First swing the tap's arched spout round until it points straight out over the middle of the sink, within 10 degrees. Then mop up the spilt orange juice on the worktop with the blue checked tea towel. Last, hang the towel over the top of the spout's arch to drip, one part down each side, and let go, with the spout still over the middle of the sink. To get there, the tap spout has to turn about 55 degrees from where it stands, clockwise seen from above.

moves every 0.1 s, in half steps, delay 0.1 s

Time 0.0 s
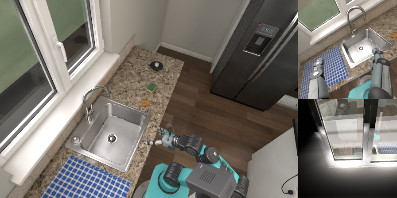C551 R533724363428556541564529571106t500436622i519562623m500562623r481562623

hold
R497500503
R487496509502500499500
R466490521505498496500
R443484535508496494500
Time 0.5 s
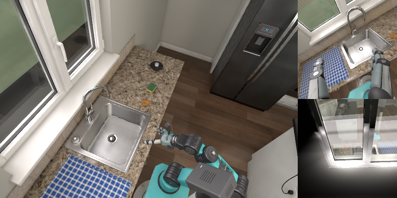C551 R529723366429557542564527572106t500436622i519562623m500562623r481562623

R428484548509496492500
R418488562511494491500
R418492570509494492500
R422498572508494494500
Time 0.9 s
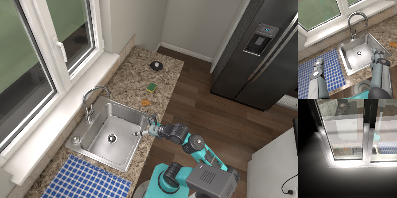C551 R512720379431559543563517576106t500436622i519562623m500562623r481562623

R435504566506494495500
R450508556505496496500
R470506536504498499500
R486502514
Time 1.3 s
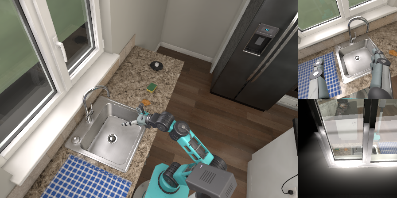C551 R501721391432559543561512579106t500436622i519562623m500562623r481562623

hold
hold
R486504520500498497500
R468510543502496496500t500504500i500496500m500496500r500496500
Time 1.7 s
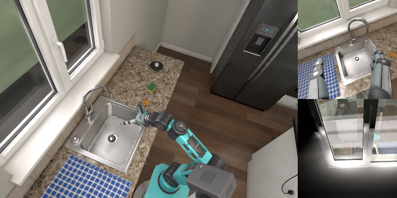C551 R499721393432559543560511579106t500436622i519562623m500562623r481562623

R455518565505496496500t500507500i500493500m500493500r500493500
R450520574505496496500t500510500i500490500m500490500r500490500
R447528582503496495500t500510499i500490499m500490499r500490499
R451532584505494496500t500509499i500489499m500489499r500489499
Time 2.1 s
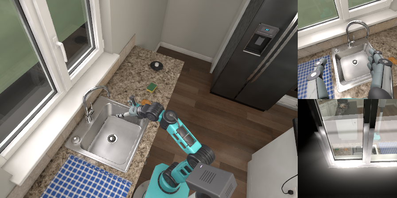C551 R488726409433561542558507581091t500446622i519552623m500552623r481552623

R456536584505494496500t500508500i500489500m500489500r500489500
R461540583503496497500t500506500i500489500m500489500r500489500
R464544584503496497500t500506500i500494500m500494500r500494500
R468546585504494499500t500507500i500496500m500496500r500496500
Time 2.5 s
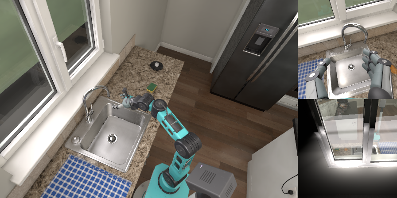C551 R479735428433562541554503584071t500453622i519540623m500540623r481540623

R472550584503494500500t500506500i500499500m500499500r500499500
R476552583502496499500t500501500i500496500m500496500r500496500
R481556582502496499500i500499500m500499500r500499500
R485560581t500502499
